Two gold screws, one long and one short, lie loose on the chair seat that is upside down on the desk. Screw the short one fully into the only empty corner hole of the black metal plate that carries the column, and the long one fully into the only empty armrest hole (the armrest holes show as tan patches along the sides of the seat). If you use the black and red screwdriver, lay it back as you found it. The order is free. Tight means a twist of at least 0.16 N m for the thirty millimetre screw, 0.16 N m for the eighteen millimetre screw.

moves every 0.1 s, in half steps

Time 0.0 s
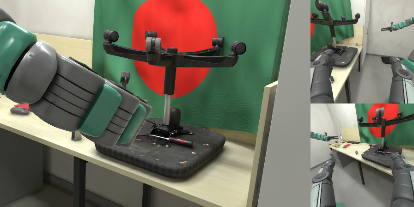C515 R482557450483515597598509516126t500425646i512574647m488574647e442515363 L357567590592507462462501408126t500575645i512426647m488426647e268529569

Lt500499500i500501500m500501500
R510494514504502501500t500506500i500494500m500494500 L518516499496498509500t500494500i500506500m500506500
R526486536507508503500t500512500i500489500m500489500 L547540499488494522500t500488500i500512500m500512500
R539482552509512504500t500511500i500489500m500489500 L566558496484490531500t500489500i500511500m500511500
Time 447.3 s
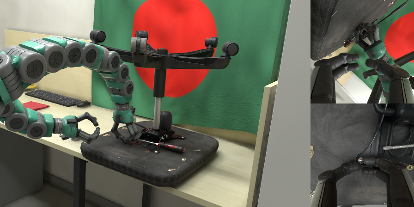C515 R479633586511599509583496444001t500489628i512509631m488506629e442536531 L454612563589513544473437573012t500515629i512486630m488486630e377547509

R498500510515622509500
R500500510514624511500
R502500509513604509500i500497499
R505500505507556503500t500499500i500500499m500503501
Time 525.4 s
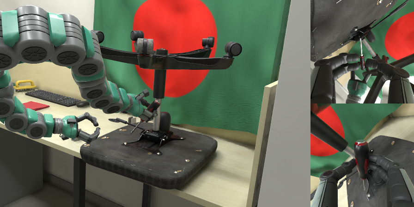C515 R502590566556531577552558438025t500479644i512522646m488521646e459529463 L454612564589513544473437573012t500515629i512486630m488486630e378547509

R474486517497476473500
R472488517497476475500
R472488519497474475500
R474488519495474475500
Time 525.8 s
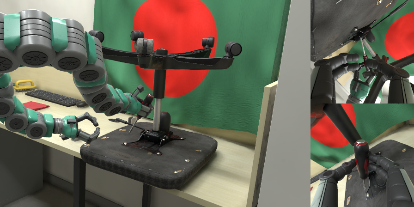C515 R497587569548525584570547446025t500479644i512522646m488521646e461532460 L454612564589513544473437573012t500515629i512486630m488486630e378547509

R474490519495476475500
R472492521495476475500
R472494521494474477500
R472496519492474476500
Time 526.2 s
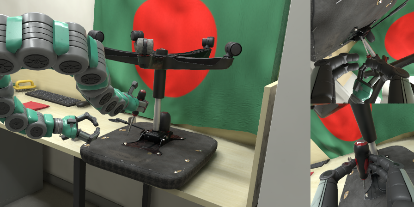C515 R491586574536521591585531459025t500479644i512522646m488521646e463534460 L454612564589513544473437573012t500515629i512486630m488486630e378547509

R474498517492476476500e507502503
R472502517492476476500e504496511
R470504517492474476500e504496511
R468506516490474476500e504500509
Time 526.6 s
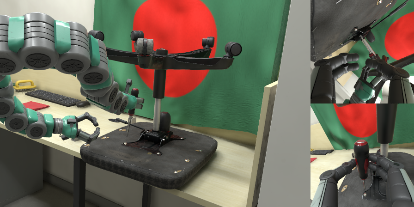C515 R484586578522521595596511475025t500479644i512522646m488521646e464533461 L454612564589513544473437573012t500515629i512486630m488486630e378547509

R469510514490474476500e504500511
R473510511494480480500
R485506505496490489500
hold
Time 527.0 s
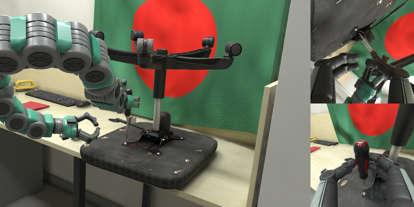C515 R480587580513523596599499486025t500479644i512522646m488521646e465533463 L454612563589513544473437573012t500515629i512486630m488486630e378547509

hold
hold
R500500498502510502500
R496502497503522505500
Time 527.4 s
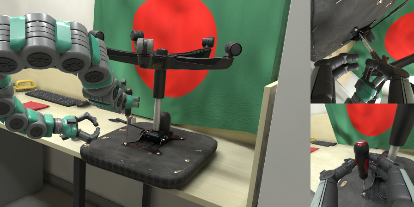C515 R480587580516523596599500484025t500479644i512522646m488521646e464533462 L454612564589513544473437573012t500515629i512486630m488486630e378547509

R492506500501532504500
R492510500500536500500
R492512498498540500500
R493512497500540500500
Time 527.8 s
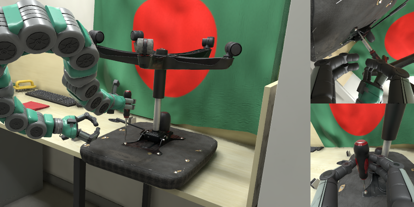C515 R478589579541523588591501458025t500479644i512522646m488521646e454527474 L454612564589513544473437573012t500515629i512486630m488486630e378547509

R496506499500536500500
R494506501500528500500 L500500500
R496502501500516500500
hold
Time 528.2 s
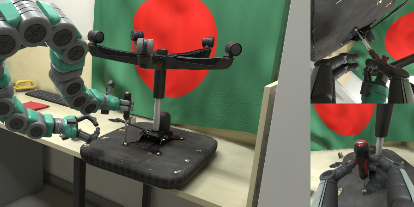C515 R478591579555523580583501444025t500479644i512522646m488521646e444525484 L454612564589513544473437573012t500515629i512486630m488486630e378547509

hold
R500498500500502500500
hold
hold
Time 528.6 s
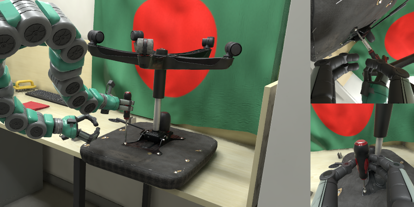C515 R478590579555523580582501443025t500479644i512522646m488521646e443524484 L454612564589513544473437573012t500515629i512486630m488486630e377547509

R497500504500510500500
R497502504500518500500
R495504503500518500500
R498506502500514500500
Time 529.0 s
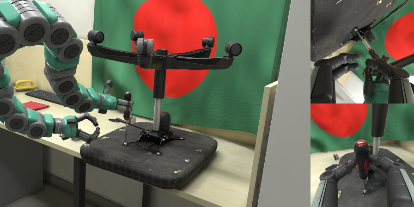C515 R478591579563523574576501435025t500479644i512522646m488521646e439524489 L454612564589513544473437573012t500515629i512486630m488486630e378547509

R498504502
R498504502500506500500
R498504500500506500500
R498506500500506500500
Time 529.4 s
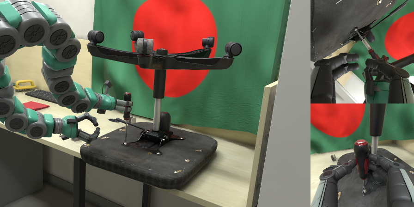C515 R478591579567523571573501431025t500479644i512522646m488521645e436525491 L454612564589513544473437573012t500515629i512486630m488486630e378547509

R498506502500508500500
R497506504500514500500
R497508506500520500500
R497508506500524500500i500476490
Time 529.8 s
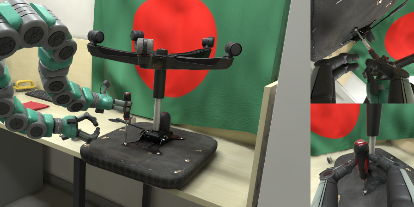C515 R478591580572522565567501426025t500479644i512522646m488521645e433526495 L454612564589513544473437573012t500515629i512486630m488486630e378547509

R498508502500518500500
hold
hold
hold
hold
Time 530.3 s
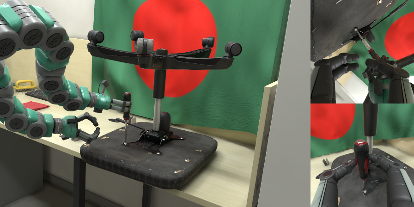C515 R477591580577522559561501421025t500479644i512522646m488521645e429527499 L454612564589513544473437573012t500515629i512486630m488486630e378547509

R502502500500498502500
R502498500500496502500
R504496499500486500500
R505496497500476500500
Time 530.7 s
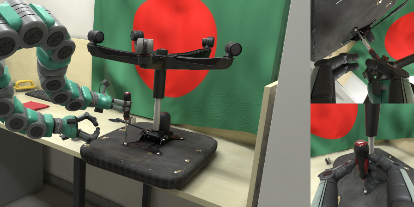C515 R478591580573522564566501425025t500479644i512522646m488521645e431526497 L454612564589513544473437573012t500515629i512486630m488486630e378547509

R505498495500474500500
R505500495500478500500
hold
hold
